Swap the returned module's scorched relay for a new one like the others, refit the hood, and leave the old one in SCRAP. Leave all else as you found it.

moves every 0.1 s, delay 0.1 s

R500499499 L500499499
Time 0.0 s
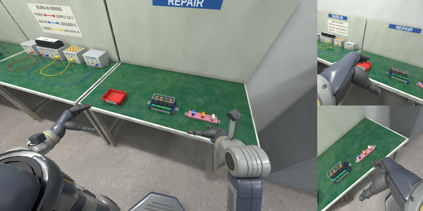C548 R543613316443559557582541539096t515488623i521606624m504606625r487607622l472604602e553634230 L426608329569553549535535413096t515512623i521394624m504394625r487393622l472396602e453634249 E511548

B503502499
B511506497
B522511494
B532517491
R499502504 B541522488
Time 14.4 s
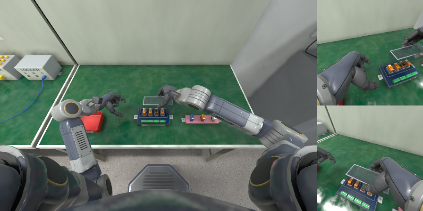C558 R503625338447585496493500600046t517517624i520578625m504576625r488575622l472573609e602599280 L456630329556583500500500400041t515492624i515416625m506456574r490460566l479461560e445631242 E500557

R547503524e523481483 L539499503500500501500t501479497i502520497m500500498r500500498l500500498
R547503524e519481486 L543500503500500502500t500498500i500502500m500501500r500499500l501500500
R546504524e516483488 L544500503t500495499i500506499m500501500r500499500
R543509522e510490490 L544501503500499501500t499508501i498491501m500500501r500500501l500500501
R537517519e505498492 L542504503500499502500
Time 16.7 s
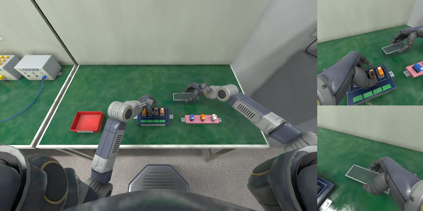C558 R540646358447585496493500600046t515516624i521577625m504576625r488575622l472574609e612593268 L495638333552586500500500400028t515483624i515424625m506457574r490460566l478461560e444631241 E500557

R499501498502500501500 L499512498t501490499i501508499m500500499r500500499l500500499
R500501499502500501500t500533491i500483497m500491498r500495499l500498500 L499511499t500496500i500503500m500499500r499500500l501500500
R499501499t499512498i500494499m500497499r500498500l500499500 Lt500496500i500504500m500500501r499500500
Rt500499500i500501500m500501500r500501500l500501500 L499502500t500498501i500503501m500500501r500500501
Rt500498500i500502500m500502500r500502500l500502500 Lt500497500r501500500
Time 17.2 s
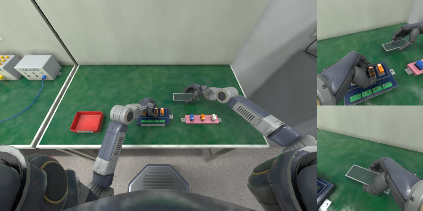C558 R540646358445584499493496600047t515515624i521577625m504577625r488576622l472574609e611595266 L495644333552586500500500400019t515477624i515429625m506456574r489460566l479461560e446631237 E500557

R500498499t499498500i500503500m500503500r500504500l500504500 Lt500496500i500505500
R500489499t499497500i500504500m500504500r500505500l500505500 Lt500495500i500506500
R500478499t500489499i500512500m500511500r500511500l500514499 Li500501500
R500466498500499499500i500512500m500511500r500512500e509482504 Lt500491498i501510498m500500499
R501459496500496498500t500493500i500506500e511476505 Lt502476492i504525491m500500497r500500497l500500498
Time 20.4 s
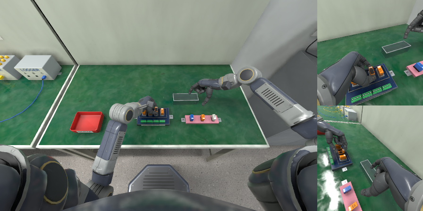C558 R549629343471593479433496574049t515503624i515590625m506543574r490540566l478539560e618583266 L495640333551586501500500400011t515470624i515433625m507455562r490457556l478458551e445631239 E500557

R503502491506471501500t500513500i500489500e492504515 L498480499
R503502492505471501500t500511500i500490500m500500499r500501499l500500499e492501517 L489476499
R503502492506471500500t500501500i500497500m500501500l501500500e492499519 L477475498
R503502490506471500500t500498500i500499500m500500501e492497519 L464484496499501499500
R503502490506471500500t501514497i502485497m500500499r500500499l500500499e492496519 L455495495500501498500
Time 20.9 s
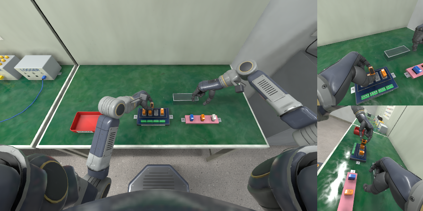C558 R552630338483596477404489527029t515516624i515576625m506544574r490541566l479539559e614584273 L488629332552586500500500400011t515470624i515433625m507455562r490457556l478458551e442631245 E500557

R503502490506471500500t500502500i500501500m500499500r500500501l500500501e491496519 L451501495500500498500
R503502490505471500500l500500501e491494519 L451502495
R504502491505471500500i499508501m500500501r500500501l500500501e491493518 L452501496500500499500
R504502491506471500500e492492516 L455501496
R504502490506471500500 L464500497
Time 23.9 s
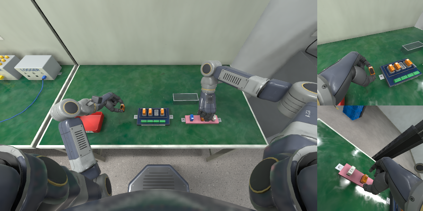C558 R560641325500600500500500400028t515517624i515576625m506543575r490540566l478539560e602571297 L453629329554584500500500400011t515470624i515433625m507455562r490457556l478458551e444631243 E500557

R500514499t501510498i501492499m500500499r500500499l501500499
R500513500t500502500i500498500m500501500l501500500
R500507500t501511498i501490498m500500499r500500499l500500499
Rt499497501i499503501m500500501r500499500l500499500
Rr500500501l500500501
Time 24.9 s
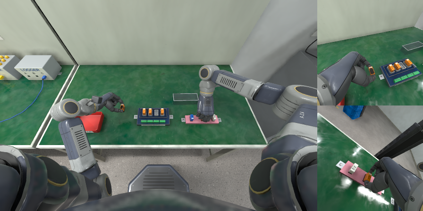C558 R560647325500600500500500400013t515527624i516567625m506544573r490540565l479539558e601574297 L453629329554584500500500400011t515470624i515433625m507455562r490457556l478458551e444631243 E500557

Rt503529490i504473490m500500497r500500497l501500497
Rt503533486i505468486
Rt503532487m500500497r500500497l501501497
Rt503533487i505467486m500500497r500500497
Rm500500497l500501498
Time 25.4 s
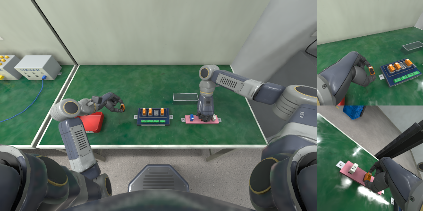C558 R560647325500600500500500400011t515529623i517567625m506544570r490540562l479539556e601574297 L453629329554584500500500400011t515470624i515433625m507455562r490457556l478458551e444631243 E500557

Rt506533486m500500497r500500497l500500498
hold
Rt507533486m500500497r500501497l500501498
R500494499
R500483499e503489501
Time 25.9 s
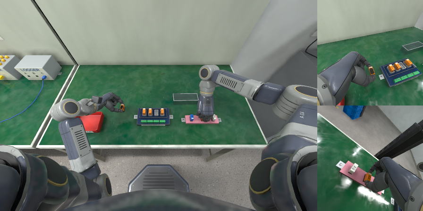C558 R560647325500600500500500400011t514529624i517566625m506544566r490540558l479540553e601574297 L453629329554584500500500400011t515470624i515433625m507455562r490457556l478458551e444631243 E500557

R496473499500505500500m500501498r500501499l500501499e504481502
R491467500500513500500e505476501 L500499499
R485471501500521500500e505484498
R481484501500527500500r499501499e505496496
R479494501500530501500e507504492 L500500499
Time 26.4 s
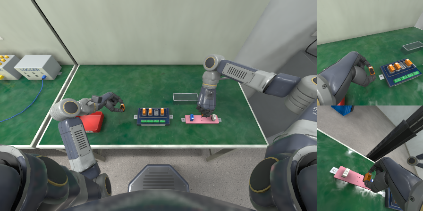C558 R556634326500600500482500402012t515529624i517566625m506545563r490542556l478542551e604565297 L453629330554584500500500400011t515470624i515433625m507455562r490457556l478458551e444631243 E500557

R479496502500530501500e507506492
R478496502500531500500e507512490
R478497501500531500500 Lt504461481
R478496501501531500500
R479496501501531500500
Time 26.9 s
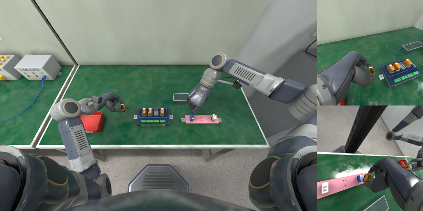C558 R544631327500600500431500428012t515529624i517566625m506545563r490542556l478542551e608569291 L453629329554584500500500400011t515470624i515433625m507455562r490457556l478458551e444631243 E500557

R479496501500531501500e509502488
R478496502500531501500e508498490
R478497502500531500500e507498491
R478498501500531500500t506534486r500501500e506498492
R478498501500531500500e505494495
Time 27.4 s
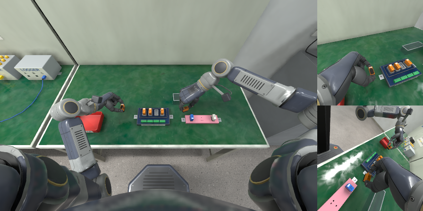C558 R532629329500600500402500480012t515529624i517566625m506545563r490542556l478542551e612570285 L453629330554584500500500400011t514470624i515433625m507455562r490457556l478458551e444631243 E500557

R479498501500531500500e502486501
R479499502501530500500e500480506
R479499501501529501500e494481511
R479499500500529501500e492497511
R479500501500529501500e489520510
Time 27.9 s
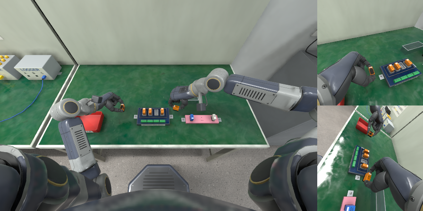C558 R520629330501600500407500536012t517529624i516566625m506545563r490543556l478542551e613562287 L453629330554584500500500400011t514470624i515433625m507455562r490457556l478458551e444631243 E500557

R479500502500530500500e483529514
R479499502500531500500
R479499503501532500500
R478499503501532500500
R478500502501532500500
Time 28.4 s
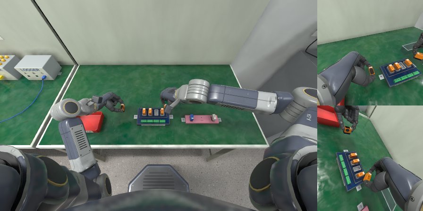C558 R509629331500600500441500581012t517529624i516566625m506545563r490543556l478542551e602575295 L453629330554584500500500400011t514470624i515433625m507455562r490457556l478458551e444631243 E500557

R478501502501531500500e453516526
R480503502500529500500e453512522
R484511501500524500500e460513514
R489518500500517500500e471513506
R495520500500509500500e486511500
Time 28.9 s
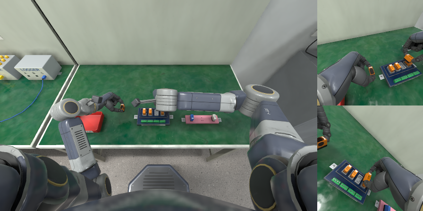C558 R498632332500600500492500600012t517529624i516566625m506545563r490543556l478542551e579585307 L454629330554584500500500400011t514470624i515433625m507455562r490457556l478458551e444631243 E500557

R499517500
R501510499
R501504499
hold
R500500499
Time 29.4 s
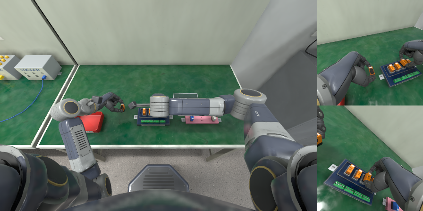C558 R496639333500600500500500600012t517529624i516566625m506545563r490543556l478542551e575589306 L453629330554584500500500400011t514470624i515433625m507455562r490457556l478458551e444631243 E500557

hold
hold
R501501498501499499500
R501503498
R501505498501500499500
R501505499
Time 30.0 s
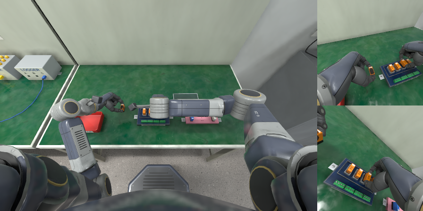C558 R497641332501600501499499600012t517529624i516566625m506545563r490543556l478542551e575589306 L453629330554584500500500400011t514470624i515433625m507455562r490457556l478458551e444631243 E500557

R500506499
R500508499
R501507500
R501505500
hold
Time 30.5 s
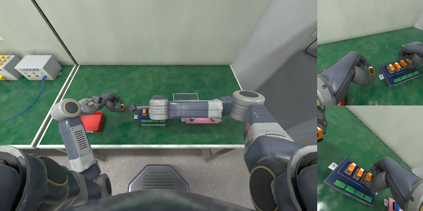C558 R496642333501600502499498600012t516529624i516566625m506545563r490543556l478542551e575590306 L453629330554584500500500400011t514470624i515433625m507455562r490457556l478458551e444631244 E500557

hold
R501508499
R501510499
R501511500
R502513500499500499500t503533485 Lt506461481
R502515500
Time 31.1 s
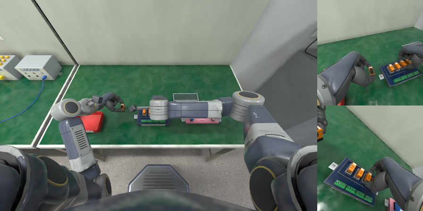C558 R496643333501600502499498600012t516529624i516566625m506545563r490543556l478542551e575591306 L453629330554584500500500400011t514470624i515433625m507455562r490457556l478458551e444631244 E500557

R502515500
hold
hold
hold
R501504499e499497502
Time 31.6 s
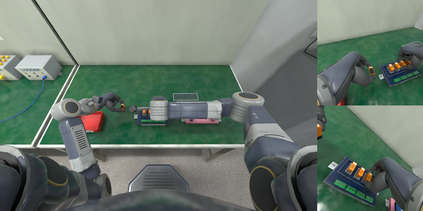C558 R496644334501600502499498600012t516528623i516565625m506545563r490543556l478542551e575591306 L453629330554584500500500400011t515470624i515433625m507455562r490457556l478458551e444631244 E500557

R500497499
R500497499
R500497499
hold
hold
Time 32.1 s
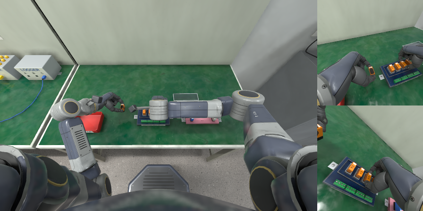C558 R496643332502600501499499600012t516528623i516565625m506545563r490543556l478542551e575590306 L453629329554584500500500400011t515470624i515433625m507455562r490457556l478458551e444631243 E500557

R500499499t502526491i503476491 Lt505464484i507538482
R500500499t501509498i501491498 Lt504471488i506532487
R500499499t500499500i500501500 Lt504475491i505528490
R500497499t500498500i500502500 Lt503478492i504525491
R500490499t500497500i500503500 Lt502480493i501523492
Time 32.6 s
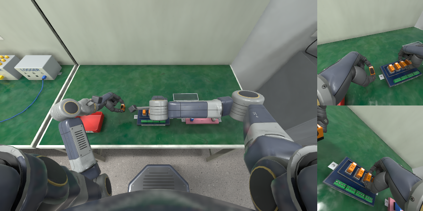C558 R496643333502600501499499600015t516526624i516567625m506545563r490543556l478542551e575590306 L453629330554584500500500400011t515471624i521434626m507455562r490457556l478458551e444631243 E500557

R501481500t500497500i500503500 Lt504482495i497521493
R507474502500500503500t500488500i500512500m500499505r500498503l501498502e512490501 Lt504483495i500519494
R513471505500500507500i500510500m500498507r500497504l500499503e524490496 Li502518494
R520478509500500511500i499507500m500499509r500498506l501498506e536497485 Lt502483495i502517495
R525489511499500513500t499497500l500499503e542503475 Li503516495
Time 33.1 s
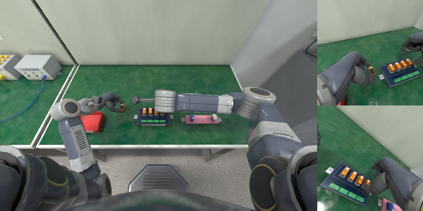C558 R500631335494600501499499600031t516515624i516579625m506543568r490541559l478541553e580586306 L454629330554584500500500400013t516472624i515434625m507455562r490457556l478458551e444631243 E500557

R522496510499500511500m500501504l501498503 Lt501484495
R515498507500500508500r500500502l501499503 Lt501484496
R506499503500500504500r500500502
Rm500500501r500500502
Rr500500502 Lt501484496i502515496
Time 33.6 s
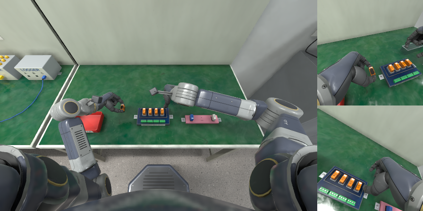C558 R507629339479598500499500600034t515513624i515579625m506544574r490540564l479539559e595588296 L453629330554584500500500400013t516473625i516434625m507455562r490457556l478458551e444631243 E500557

Rl500500501
hold
Rt500498501i501504501m500500504r500500501
Rt500490502i502513502m499502521r500498512l501499504
Rt500481501i504517501m498522542r499508538l501501526
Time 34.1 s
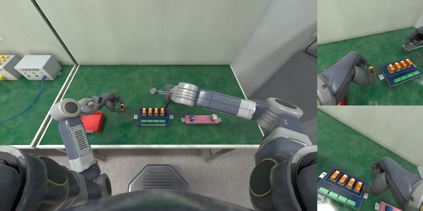C558 R507629339479598500500500600036t515512624i515582626m506543577r490540567l479538560e595588296 L453629330554584500500500400013t516472625i515434626m507455562r490457556l478458551e444631243 E500557

Rt500479498i505520498m498555544r495543553l497524546
Rt500485497i504514497m499553527r498566540l491558539
Rm500539508r499550517l492559517
R501499499m500517500r501527500l495541496
Rr500511498l500514494
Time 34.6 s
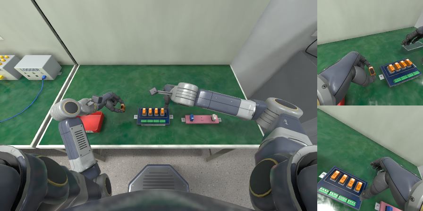C558 R507629339480598500500500600096t515488623i521606624m504601626r487598623l471594607e595588296 L453629330554584500500500400013t516472625i515434626m507455562r490457556l478458551e444631243 E500557

Rr500507499l501507496
R501500500500500501500t500508501i500496501m500496499r500496500l501497501
R509500504500499504500t500515501i500488501m500488500r500488500l501494503
R520500510500498507500i500487501m500488500
R533500517499498511500t500506500i500490500m500494500r500496500l500493503e532499466
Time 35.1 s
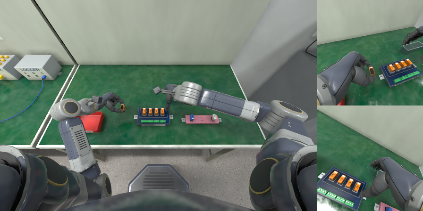C558 R510629340476597500498500600084t515499624i521597626m504598625r487597622l472598605e598588293 L454629330554584500500500400013t516472625i515434626m507455562r490457556l478458551e444631243 E500557

R542501522499497514500t500502500m500495500r500495500e535496459
R546502524500496515500t500501500r500496500l500498501e531494459
R545505524500497515500l500499501e522493467
R539512521500498512500
R531518517500498508500
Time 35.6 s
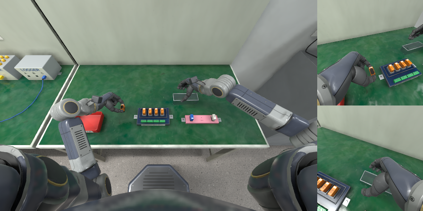C558 R532631353452587496493500600073t515503624i521590625m504591625r487591622l472593608e613586273 L453629330554584500500500400013t516472625i515434626m507455562r490457556l478458551e444631243 E500557

R520518511500499504500
R512515506
R505509501
R501503500
R500501499
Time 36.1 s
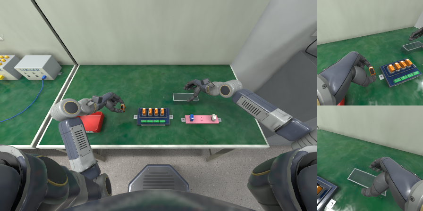C558 R540639358447585496492500600073t515503624i521590625m504591625r487591622l472592608e614589269 L453629330554584500500500400013t516472625i515434626m507455562r490457556l478458551e444631243 E500557

R499500499
hold
hold
R499508499t500502500r500499500
R498516499t500504500i500496500m500496500r500496500l500497501
R498520498t500506500i500498500m500499500e496507501
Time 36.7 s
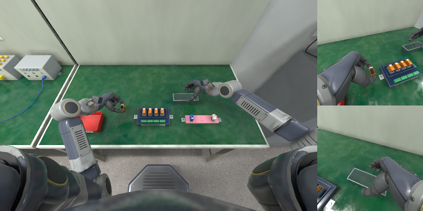C558 R540641358447585496492500600072t515503624i521590625m504591625r487591622l472592608e614590269 L453629330554584500500500400013t516472625i515434626m507455562r490457556l478458551e444631243 E500557

R499518498500499500500t500503500i500497500m500497500
R499510499t500506500i500497500
R499503499t500499500i500499500m500498500
Rt500499500
Rt500504500i500496500m500496500r500496500l500496500
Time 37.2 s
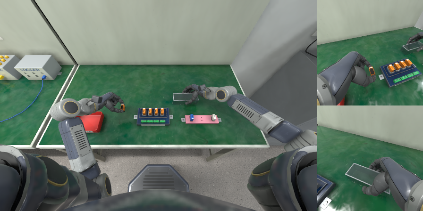C558 R540648357447585495491500600062t515510624i521586625m504587625r488587622l472589609e612593269 L453629330554584500500500400013t516472625i515434626m507455562r490457556l478458551e444631243 E500557

Rm500495500r500495500 Lt500485496
Ri500495500m500495500r500495500l500496500
Rt500504500i500495500m500495500r500495500l500496500
Rt500504500i500495500m500495500r500495500l500495500
Rt500504500i500495500m500495500r500495500l500496500
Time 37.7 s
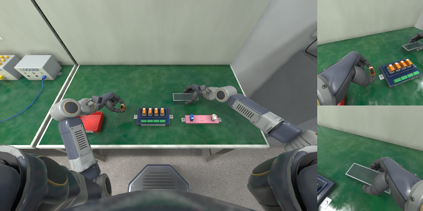C558 R540648357447585495491500600052t515514624i521581625m504581625r488581622l472584609e612593269 L453629330554584500500500400013t515472624i515434626m507455562r490457556l478458551e444631243 E500557

Rt500499500i501500500m500495500r500495500l500496500
Rt500504500i500498500m500499500r500496500l500496500
Rt501512498i500495499m500499499
Rt501520497i500491499m500498499
Rt501520497i500491499m500496499r500497499
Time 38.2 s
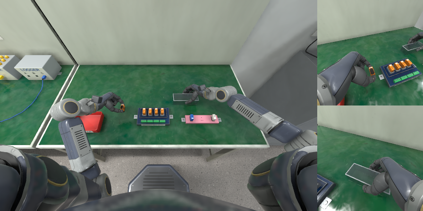C558 R540648357447585495491500600049t515514624i521578625m504578625r487576622l472577609e612593269 L453629330554584500500500400013t515472624i515434626m507455562r490457556l478458551e444631243 E500557

Rt500519497i500489499m500494499l500498500
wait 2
Rt500519497r500497500
R500498499
R500489499
R499478499
R496466498
